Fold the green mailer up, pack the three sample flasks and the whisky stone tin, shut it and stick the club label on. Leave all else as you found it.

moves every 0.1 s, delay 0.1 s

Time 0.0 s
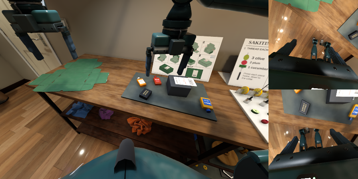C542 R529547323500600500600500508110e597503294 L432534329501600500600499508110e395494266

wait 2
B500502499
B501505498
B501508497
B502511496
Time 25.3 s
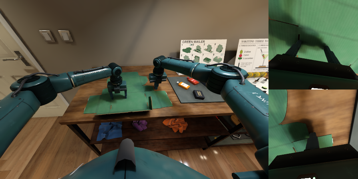C542 R542614379507600506599493509000e578547314 L474615357500600501599500511080e422551305

hold
hold
hold
R500503502
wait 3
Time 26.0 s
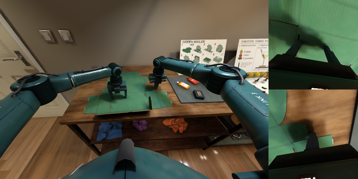C542 R542614380507600506599493509000e578547314 L474615357500600501599500511080e422551305

R500506504500499500500
R499510506
R496508505
R494503503
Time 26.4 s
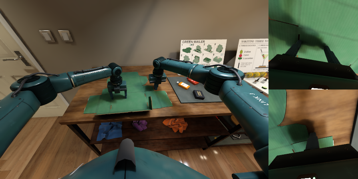C542 R542616381507600506599493510000e577548315 L474615357500600501599500511080e422551305

R492503502
R492502501
R494501501
R494500501
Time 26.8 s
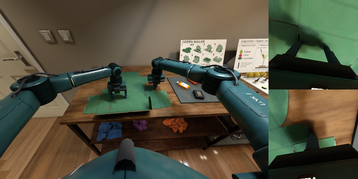C542 R541616381508600506599492510000e575548315 L474615357500600501599500511080e422551305

R494496501
R494491501
R492487501e499490501
R490485501
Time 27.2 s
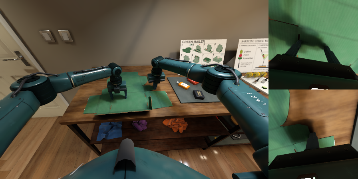C542 R540614381508599506599491510000e575547315 L474615357500600501599500511080e421551304

R488484500
R486484500
R483486500
R484489500
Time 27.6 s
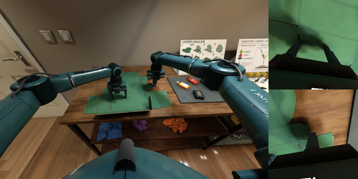C542 R538607381508599506599491509000e574543315 L474615357500600501599500511080e421551305

R499499502
R515510503
R520521504
R515526503
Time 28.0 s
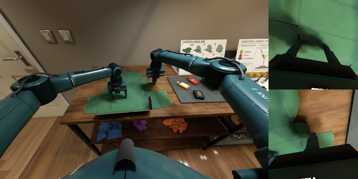C542 R538605381507600506599492510000e575542315 L474615357500600501599500511080e422551305

R506525502
R499520501
R492512501
R489504501500500501500e494499502
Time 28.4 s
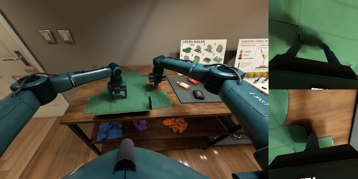C542 R542615381507600506599493510000e576548315 L474615357500600501599500511080e422551304

R490496501499500508500e504495499
R489490501498499516500e513499497
R488489500498499519500
R486490500498500519500
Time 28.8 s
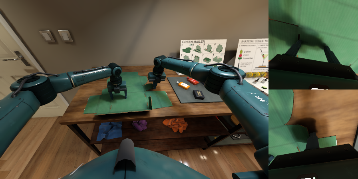C542 R538613381495600505599504510000e578547314 L474614357500600501599500511080e421551305

R484489500498500519500
R481489500498500517500
R476490499500500507500
R470490499502500497500
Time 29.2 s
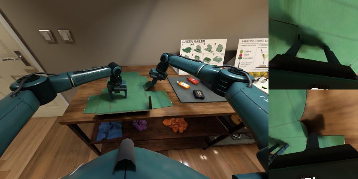C542 R532607380469595502595531510000e583549313 L474614357500600501599500511080e421551305

R468494498503500490500
R471501498504501485500
R473509499506501484500
R474516499507501485500e469494506
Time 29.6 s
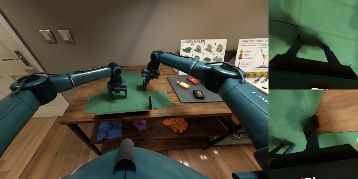C542 R520604379481598507598518511000e575545315 L474614357500600501599500511080e422551305

R480522500505501489500
R486525500503500494500
R494519500501500497500
R498506501 L499512499499501500460
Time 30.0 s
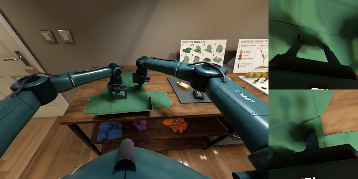C542 R511613378498599515599501510000e564547317 L474615357500600501599500511080e422551305

R499497501498500500500 L499496499499501500460
R498491498495500500519 L496480497499501500460
R497490482491500500500 L481478490501500500460
R495494466489500499540 L465490480503500500460
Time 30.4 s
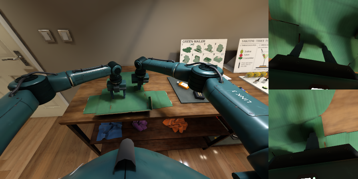C542 R510612376499599512599500510002e562546316 L474611355500600500599500510060e420549303

R494498470492500499540 L457500476503500500460
R493500481496500500540 L457502476503500500460e454497474
R494501487498500500540e501496500 L458502475504500500467e456495471
R493500488499500500540 L459501472504499501500e458497467
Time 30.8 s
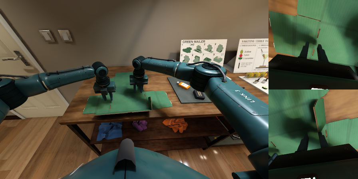C542 R508611365500600501599500510038e564546316 L457609346500600505599500511024e401547294

R492500488500500500540 L462501469505500501500e460499463
R493502489500500500540 L466502467508500501500e463497460
R494507490 L477502462510500501500
R494512492 L489501458512500501500
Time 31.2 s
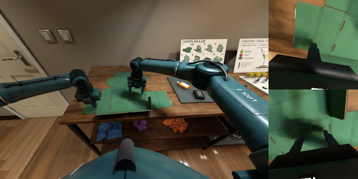C542 R504610360500600500599500510074e565544316 L441609332499599515599500511000e383546278

R497515495 L501502457514500502500
R499515498 L512503460515500502500
R500514500 L527503477514500501500
R500517500 L537504495513500501500
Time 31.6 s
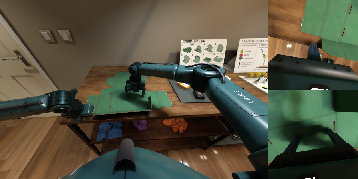C542 R503615358500600500599500510096e564547316 L442610313496593538599500511000e376549267

R500518500 L527504503508500500500
hold
L500501502
hold
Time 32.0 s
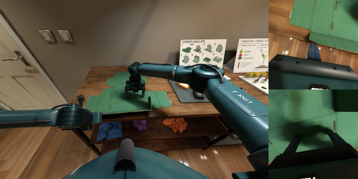C542 R503615358500600501599500510096e563547317 L450610313495588547599499511000e380552274

L501501504499500501500
L504502509495498506500
L506502515491496509500e525495532
L504502519491498502500
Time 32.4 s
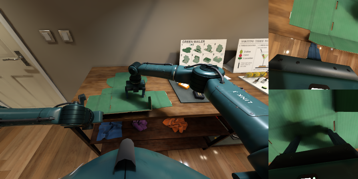C542 R503615359500600501599500510096e564547317 L451611315491589544599503512000e383552278

L498501521492502494500
L494498521493506489500
L496495520494509488500
L499492520494511488500
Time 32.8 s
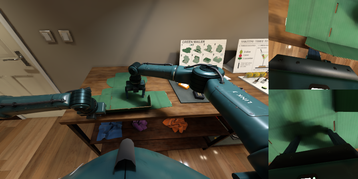C542 R503616358500600501599500510096e563547317 L451611322497594533600500510000e384550279

L502491521493511489500
L506491522491510491500
L512491521489510494500
L517492518488511496500
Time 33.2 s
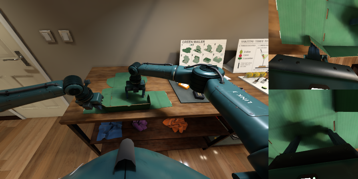C542 R503616358500600501599500510096e563547317 L452607330517596521599484495000e382548277

L521494515487511498500
L525498510487511501500
L528502506488511504500e535496531
L528506499491511508500
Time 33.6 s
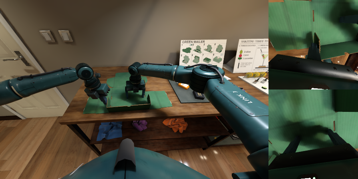C542 R503616358500600501599500510096e563547317 L461603336522598499596478482000e392548288

L527509492494512510500
L524511484497512510500
L516511483500511509500
L495510500506503506500
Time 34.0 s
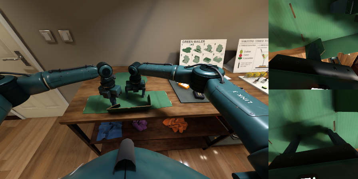C542 R503615358500600501599500510096e563547317 L473606332507599487594489467000e407546299

L474508521511493503500
L460506531509486502500
L457504533505483501500
L459503536503483501500e490497494
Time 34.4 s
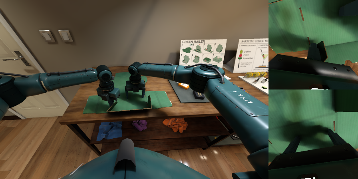C542 R503615358500600501599500510096e564547317 L464609337500600498596499472000e403546297

L462503540502485502500e498496499
L465502544502487503500e507497505
L468502546502488504500
L470502547503488504500
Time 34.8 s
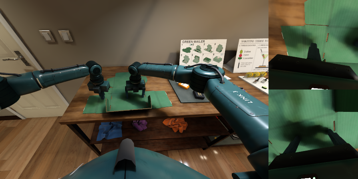C542 R503615358500600501599500510096e563547317 L446609356497600502600503498000e403545297

L472504544503489503500
L483508528502493502500
L495511511
L500509503
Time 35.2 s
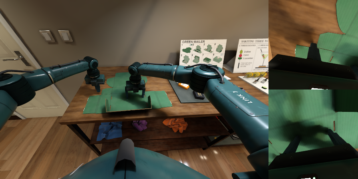C542 R503616358500600501599500510096e563547317 L436610369493600504599507511000e409547300

L500505502
hold
hold
hold
hold
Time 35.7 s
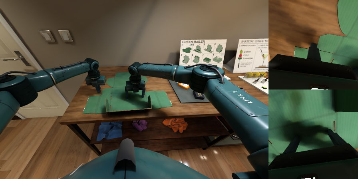C542 R503616358500600501599500510096e563547317 L436612370492600505599507511000e410548300

L499503503
L499504504
hold
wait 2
L501507503
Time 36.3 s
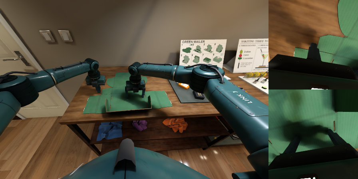C542 R503616358500600501599500510096e563547317 L436613370492600505599507511000e410548300

L502511504
L504509503
L506504503
L508503503
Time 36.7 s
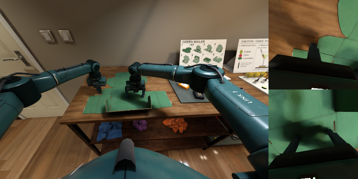C542 R503616358500600501599500510096e563547317 L437615371492600505599507511000e411549301

L508502503
hold
L507500502
L507496503
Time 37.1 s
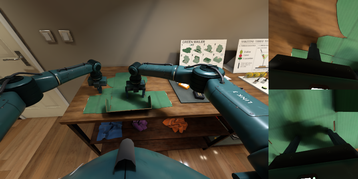C542 R503616358500600501599500510096e564547317 L438615371491600505599508511000e413549302

L507491503
L509487503
R500518500 L511486503
L513485503
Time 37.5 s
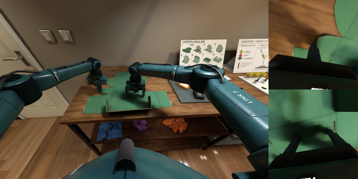C542 R503616358500600501599500510096e564547317 L438611371491599504599509511000e413547302

L515485503e505489503
L517487504
L516490504
L502500502
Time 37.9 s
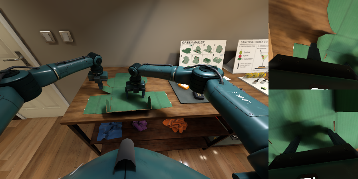C542 R503617359500600501599500510096e564548317 L442605371491599505599508511000e414544303

L486511501
L480522500
L485526500
L494525501
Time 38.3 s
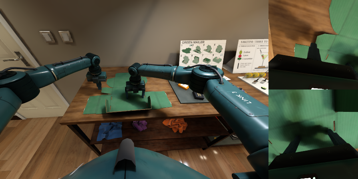C542 R503617358500600501599500510096e563548317 L438607371492600505599507511000e411546301

L500520502
L506513503
L510504503500500499500
L510496503500500492500
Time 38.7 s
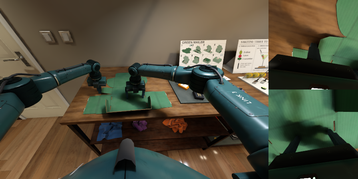C542 R503617358500600501599500510096e563548317 L438615371492600505599507511000e412550301

L511492503501500484500
L513491503501500481500e485499493
L515490503501500481500e487502493
L517490503502500481500e488507493
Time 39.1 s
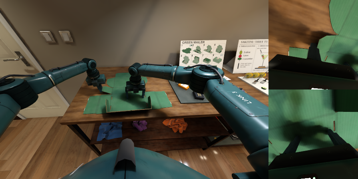C542 R503616359500600501599500510096e564547317 L441611371511599506599489511000e408549299

L519491504502501483500e492506494
L524490505501502492500e504499502
L528489506501503503500
L528493506502505510500
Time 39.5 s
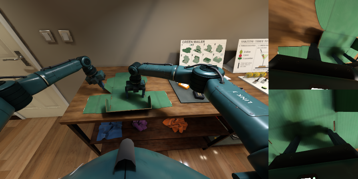C542 R503616358500600501599500510096e564547317 L449605372531595509594468509000e406550298

L524500506503507513500
L520505507504510514500
L517508507504511513500
L515510506504512512500
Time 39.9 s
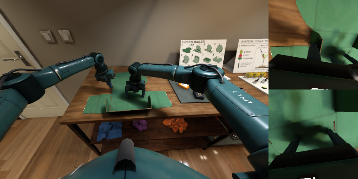C542 R503616358500600501599500510096e563547317 L460604374515598511599485498000e416547303

L513512506503513511500
L510515507502515509500
L508517507502516507500
L505517506501516505500
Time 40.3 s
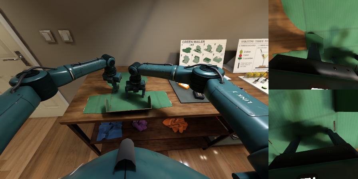C542 R503616358500600501599500510096e563547317 L465608376501599514597503477000e425547306

L502514506500517503540
L499507504499517502540
L499500503498517502540
L499498502498517502540e501494500
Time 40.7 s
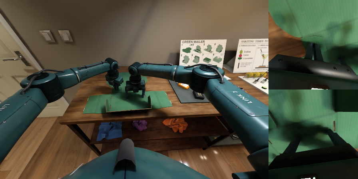C542 R503616358500600501599500510096e563547317 L466612378499599516588509454012e428549307

L498496502498516502540
L497496501498516502540
L497497501498516502540
L496497502498516502540
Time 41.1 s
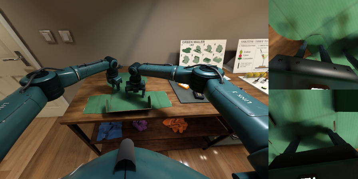C542 R503616358500600501599500510096e563547317 L466610378499599513573510433048e429548307

L496497502497516501540
L496497501497517501540
L495497500497517501533
L492498500497516501500
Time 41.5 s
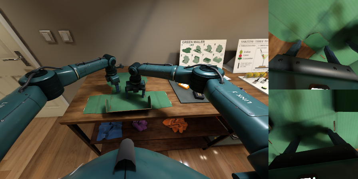C542 R503616358500600501599500510096e563547317 L464608377500599510554509416084e429547307

L491498500496516501500
L491498500496516501500
L492499499496516501500
L491499499496516500500
